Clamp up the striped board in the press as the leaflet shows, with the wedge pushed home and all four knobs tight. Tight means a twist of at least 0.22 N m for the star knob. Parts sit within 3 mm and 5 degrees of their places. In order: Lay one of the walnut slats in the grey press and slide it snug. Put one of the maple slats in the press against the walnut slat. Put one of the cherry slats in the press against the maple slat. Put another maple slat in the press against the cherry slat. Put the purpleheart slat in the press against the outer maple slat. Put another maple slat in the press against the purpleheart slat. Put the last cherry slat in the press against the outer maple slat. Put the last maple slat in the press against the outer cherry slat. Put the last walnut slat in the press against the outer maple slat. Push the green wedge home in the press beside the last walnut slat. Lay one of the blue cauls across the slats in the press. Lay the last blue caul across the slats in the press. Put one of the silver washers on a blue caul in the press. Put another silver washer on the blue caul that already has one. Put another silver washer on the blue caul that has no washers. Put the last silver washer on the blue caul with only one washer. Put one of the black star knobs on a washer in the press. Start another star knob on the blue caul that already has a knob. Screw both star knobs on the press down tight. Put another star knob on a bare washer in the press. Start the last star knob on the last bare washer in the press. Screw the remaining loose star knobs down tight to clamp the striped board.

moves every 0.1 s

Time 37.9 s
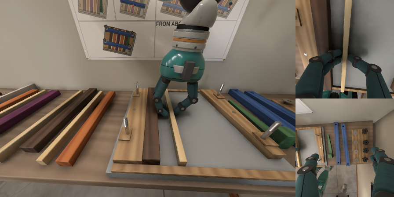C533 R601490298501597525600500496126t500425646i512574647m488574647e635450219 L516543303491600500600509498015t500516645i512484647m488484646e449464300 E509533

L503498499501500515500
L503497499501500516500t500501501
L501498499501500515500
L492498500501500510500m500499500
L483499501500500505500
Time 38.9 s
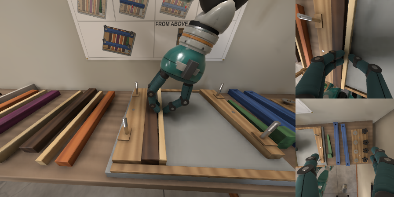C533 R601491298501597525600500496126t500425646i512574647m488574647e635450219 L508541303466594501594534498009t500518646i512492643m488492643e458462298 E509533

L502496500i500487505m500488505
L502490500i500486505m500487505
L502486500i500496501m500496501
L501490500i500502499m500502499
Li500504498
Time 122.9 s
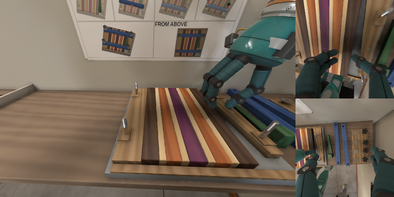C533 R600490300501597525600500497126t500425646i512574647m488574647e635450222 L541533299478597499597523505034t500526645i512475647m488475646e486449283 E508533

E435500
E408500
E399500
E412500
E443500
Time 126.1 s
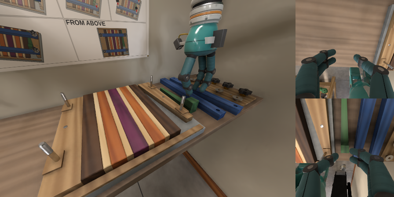C533 R535534315509599489583499556025t500477644i512520645m488520645e602474306 L414521262500600500588500547044t500531645i512470647m488470646e382430202 E478533

hold
Ri500506501m500506501
L500500501500500500500
hold
R500501500
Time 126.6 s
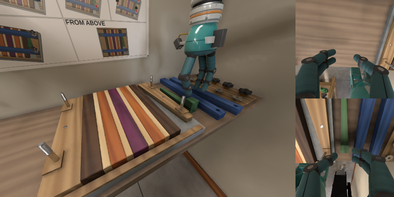C533 R535533315509599489583499556035t500473646i512525647m488525647e602474306 L413520261500600500588500547044t500531645i512470647m488470646e381430201 E478533

R500506500
R500512499
R500516499
R500518500
R500517501
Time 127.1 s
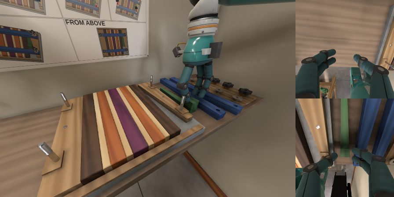C533 R535540314509599488583499556035t500473646i512526647m488526647e602477305 L413520261500600500588500547044t500531645i512470647m488470646e381430201 E478533

R500513500
R500507500
hold
R500500500
hold
Rt500505500i500496500m500496500
Rt500508500i500492500m500492500
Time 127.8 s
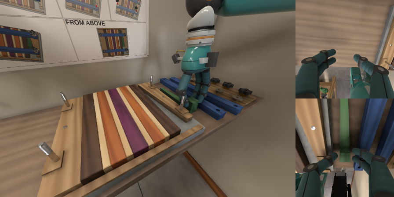C533 R535543315509599489583499556035t500473646i512526647m488526647e602479305 L413520261500600500588500547044t500531645i512470647m488470646e381430201 E478533

Rt500509497i500493498m500493498
Rt500503500i500498500m500498500
Rt500502500i500499500m500498500
Rt500515495i500489497m500488497
Rt500527487i500478492m500478492
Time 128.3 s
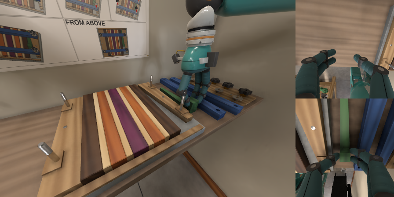C533 R535543315509599489583499556022t500481645i512520646m488520647e602479305 L413520261500600500588500547044t500531645i512470647m488470646e381430201 E478533

Rt500532481i500474488m500474488
R500499500t500531483i500475489
R500493500m500474488
R499485500i500474488m500473488
R499474499501500500500
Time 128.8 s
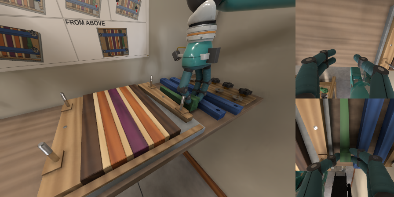C533 R534540315509599489583499556019t500482644i512519646m488519646e602478305 L413520261500600500588500547044t500531645i512470647m488470646e381430201 E478533

R499464499
R498456498e499476502
R494456497500499500500
R481464492
R467478487500500500500
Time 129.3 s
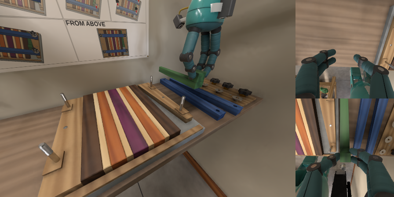C533 R530520313509599490582498557019t500482644i512519646m488519646e599468308 L413521261500600500588500547044t500531645i512470647m488470646e381431201 E478533

R459492485
R459504484e462497514
R471521488e474501509
R483532494e486512503
R494532498500500501500e495517500
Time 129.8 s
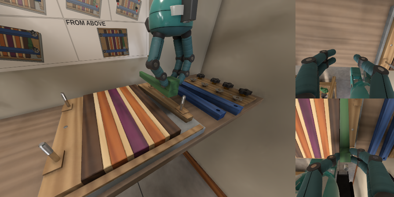C533 R514523306509599490582498557019t500482644i512519646m488519646e583470314 L413521261500600500588500547044t500531645i512470647m488470646e381430201 E478533

R498521500
R500511499
R500502500
hold
hold
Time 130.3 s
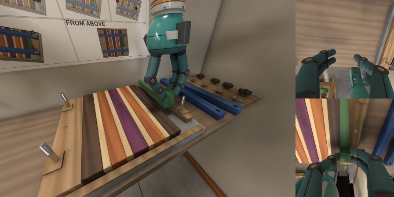C533 R513531306509599490582498557019t500482644i512519646m488519646e583473313 L413521261500600500588500547044t500531645i512470647m488470646e381430201 E478533

hold
R500505500501500499500
R500510501502500498500
R500511501
R500510500
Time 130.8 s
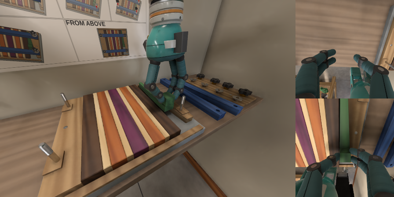C533 R513535306510599492582496557019t500482644i512519646m488519646e582475313 L413521261500600500588500547044t500531645i512470647m488470646e381430201 E478533

R500511500
R499511501
R497507504
R495503507
R494501509
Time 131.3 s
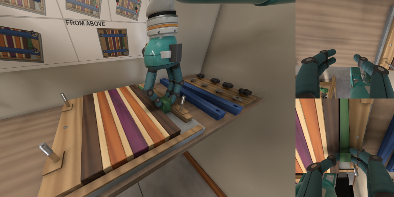C533 R512539308510599492582496557019t500482644i512519646m488519646e580477313 L413521261500600500588500547044t500531645i512470647m488470646e381430201 E478533

R494500510
R495500509
R495500508
hold
hold
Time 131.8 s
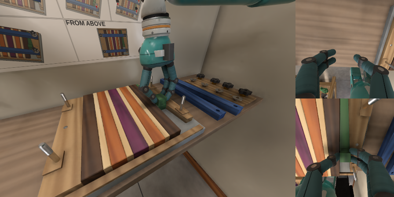C533 R509539312510599492582496557019t500482644i512519646m488519646e578478314 L413521261500600500588500547044t500531645i512470647m488470646e381430201 E478533

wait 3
Rt500516494i500486495m500485495
Rt500501500i500499500m500499500
Rt500499500i500501500m500501500
Rt500498500i500503500m500503500
Rt500497500i500504500m500504500
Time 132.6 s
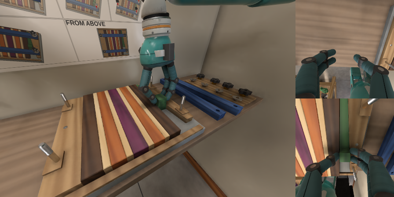C533 R509539312510599492582496557024t500480645i512520647m488521647e578478314 L413521261500600500588500547044t500531645i512470647m488470646e381430201 E478533

Ri500504500m500504500
Rt500498499
Rt500498500
Rt500497500i500501500
Ri500501500
R500496500
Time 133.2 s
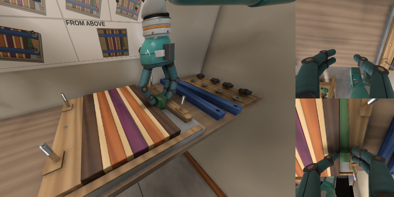C533 R510539312510599492582496557033t500475645i512525647m488525647e578477314 L413521261500600500588500547044t500531645i512470647m488470646e381430201 E478533

R500489500
R503485504t500499501
R510485510501501501500
R519490517502502501500t500499500
R528498525503503502500
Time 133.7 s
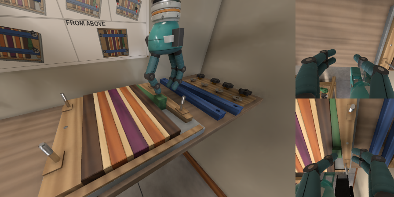C533 R515533317509599494583496555034t500473646i512525647m488525647e583473313 L413521261500600500588500547044t500531645i512470647m488470646e381430201 E478533

R533505530503504503500
R535507531503504503500
R535507531504504502500
R533507530504504502500
R527506525503503502500
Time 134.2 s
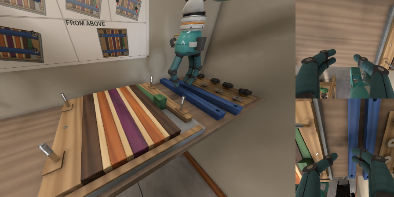C533 R532536333504600499587497549035t500473645i512525647m488525647e599472307 L413521261500600500588500547044t500531645i512470647m488470646e381430201 E478533

R519504518503502502500
R511502510
R504501504
hold
hold
hold
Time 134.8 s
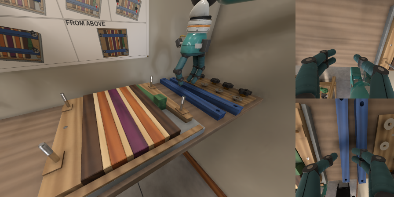C533 R537537338502600502588497547035t500473645i512525647m488525647e603471305 L413521261500600500588500547044t500531645i512470647m488470646e381430201 E478533

hold
R500505500
R500512500
R499518500
R499520501
R500518501
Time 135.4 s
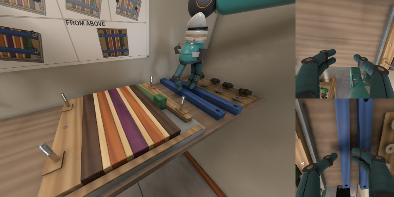C533 R537544338503600501588497547035t500473645i512525647m488525647e602475305 L413521261500600500588500547044t500531645i512470647m488470646e381430201 E478533

R500514500
R500507500
hold
hold
Rt500504500i500496500m500496500
Ri500495500m500495500
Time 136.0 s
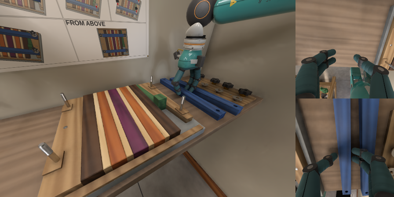C533 R537548338503600502588497547033t500474645i512525647m488524647e602476305 L413521261500600500588500547044t500531645i512470647m488470646e381430201 E478533

Rt500504500i500495500m500495500
Rt500504500i500495500m500495500
Rt500505499i500496499m500495499
Rt500518493i500486495m500486495
R500499500t500528487i500478491m500478491
R500491500t500526488i500480492
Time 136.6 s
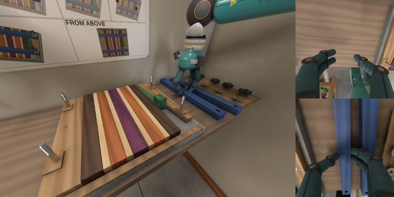C533 R537548338503600501588497547024t500479645i512520646m488520647e602476305 L413521261500600500588500547044t500531645i512470647m488470646e381430201 E478533

R499480500500501500500i500480492
R497465497500504500500t500524489m500480492
R495452494500508500500t500523490
R490448491500513500500i500481493e496475503
R483452488499520500500
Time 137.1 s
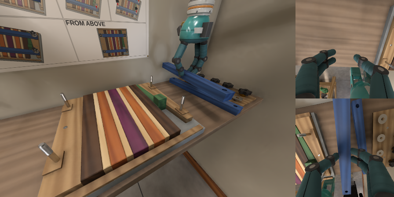C533 R535528336502600502593497537024t500479645i512520646m488520646e602468306 L413521261500600500588500547044t500531645i512470647m488470646e381430201 E478533

R469467483499532500500
R457483479499543500500m500481493
R451493478499547500500
R450497479499548500500
R448499482500545500500t500522491
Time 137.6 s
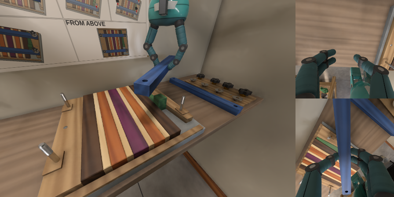C533 R510519324503600499589497455024t500479645i512520646m488520646e584466313 L413521261500600500588500547044t500531645i512470647m488470646e381430201 E478533

R447500487500540500500
R446501494500532500500
R445503500500526501500
R448504503500521501500
R452506502500519501500
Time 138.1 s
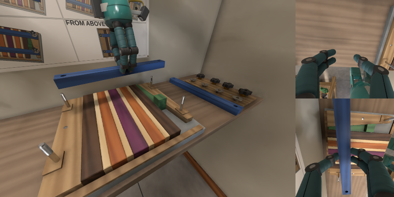C533 R481520322502600497555497417024t500479645i512520646m488520646e556468315 L413521261500600500588500547044t500531645i512470647m488470646e381430201 E478533

R468512501500513500500
R485516501500506500500
R496512501
hold
hold
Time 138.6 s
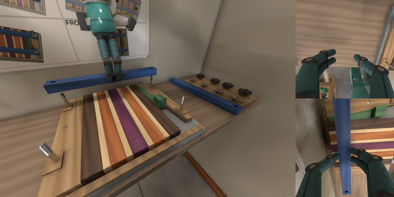C533 R475525322502600497547497412024t500479645i512520646m488520646e547471314 L413521261500600500588500547044t500531645i512470647m488470646e381430201 E478533

hold
hold
R503502501
R504504501500499500500
R503503500
hold
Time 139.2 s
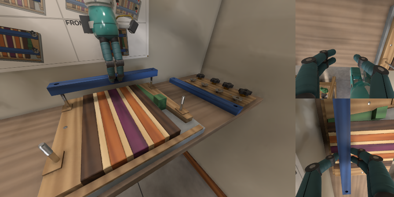C533 R476527323502600497548497413024t500479645i512520646m488520646e548471314 L413521261500600500588500547044t500531645i512470647m488470646e381430201 E478533

R500501500
R500504500
R500506500
R500508500
R500512500
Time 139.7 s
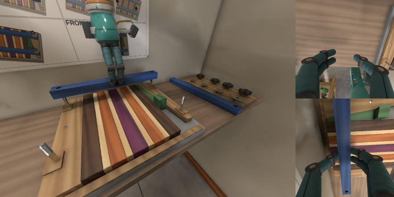C533 R476530323502600497548497412024t500479645i512520646m488520646e549473314 L413521261500600500588500547044t500531645i512470647m488470646e381430201 E478533

R500516500
R500516500
R500514500
R500512500
R500510500
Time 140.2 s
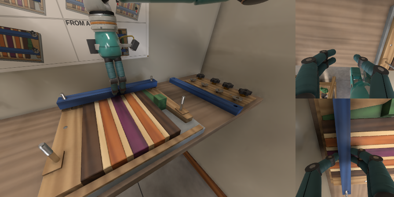C533 R476538323502600497548497413024t500479645i512520646m488520646e549477314 L413521261500600500588500547044t500531645i512470647m488470646e381430201 E478533

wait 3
R500500500
hold
hold
Rt500511496i500491497m500490497
Rt500501500i500499500m500499500
Rt500499500i500501500m500501500
Rt500498500i500503500m500503500
Rt500498500i500503500m500503500
hold
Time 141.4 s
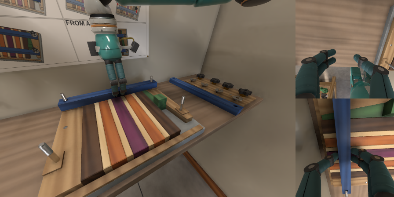C533 R476538323502600497548497413030t500475645i512523647m488523647e549478314 L413521261500600500588500547044t500531645i512470647m488470646e381430201 E478533

hold
Rt500499500i500502500m500502500
R500495500
R500487500t500499500
R508480502500504500500t500499500
R522478505500512500500
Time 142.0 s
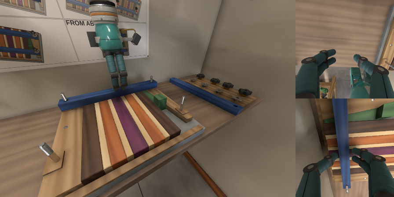C533 R478532323502600498544497410034t500474645i512525647m488525647e550475314 L413521261500600500588500547044t500531645i512470647m488470646e382430201 E478533

R536481509500519500500
R546486512500525500500 L501500500
R550492513499528500500
R551497513499528500500
R551500514499528500500
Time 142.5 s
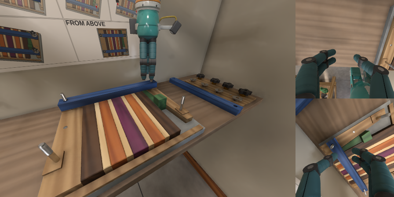C533 R504527330500600497497497400034t500474645i512525647m488525647e573472315 L413521261500600500588500547044t500531645i512470647m488470646e381430201 E478533

R551500513500528500500
R551500513500528500500
R552501514499528500500
R551504514499528500500
R550509513500529500500
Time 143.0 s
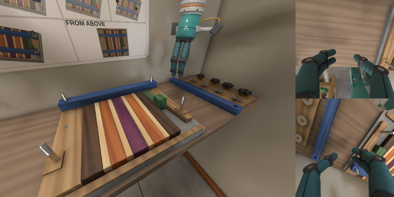C533 R531528337498600497447497415034t500474645i512525647m488525647e598469308 L413521261500600500588500547044t500531645i512470647m488470646e381430201 E478533

R548514512500528500500
R546519512500527500500
R538520511500524500500
R527516508500517500500
R514510504500510499500
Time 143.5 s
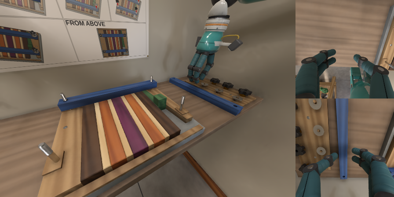C533 R551537343497600499417497444034t500474645i512525647m488525647e612469300 L413521261500600500588500547044t500531645i512470647m488470646e381430201 E478533

R505504501e502497499
R501501500
hold
hold
hold
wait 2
